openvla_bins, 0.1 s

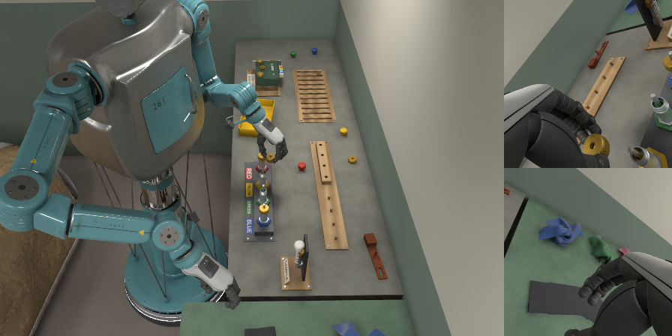R -76 293 1034, 1 71 71, 87 35 -36, 42, tips 15 18 124, 24 75 126, 7 76 125. L 61 -37 1444, 2 71 71, -89 -31 33, 22, tips 15 -26 124, 25 -63 126, 6 -64 125. Base. Camera 1139, -1 -71 -71

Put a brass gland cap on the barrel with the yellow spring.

128 128 128 128 128 128 112 128 128 128 128 128 128 128 128 128 123 130 125 129 130 130 19 128 128 128 128 128 128 128 128 128 128 128 128
